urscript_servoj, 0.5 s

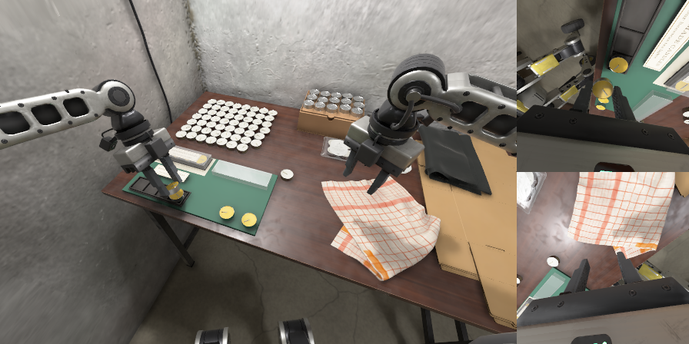R joints 63 61 -63 119 -99 99 -67, 378 -252 889, 0 0 -100, -85 -52 0, 50. L joints 81 41 -93 81 110 -84 101, 446 171 837, -32 -29 -90, 87 -46 -16, 36. Torso joints 365. Base. Head -6 49. Camera 118 -8 1236, 66 -7 -75, -10 -100 0
servoj([1.1062, 1.0602, -1.0968, 2.0807, -1.7316, 1.7316, -1.1675]) # right
rq_move(138) # right
servoj([1.4085, 0.7102, -1.6288, 1.4075, 1.9212, -1.4615, 1.7682]) # left
rq_move(172) # left
set_torso([0.365])
set_base([0.000, 0.000, 0.0000])
set_head([-0.0993, 0.8516])

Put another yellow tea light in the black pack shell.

servoj([1.4695, 0.7401, -1.7180, 1.5429, 1.5935, -1.3563, 1.9214]) # left
rq_move(180) # left
set_base([0.000, 0.000, -0.0001])
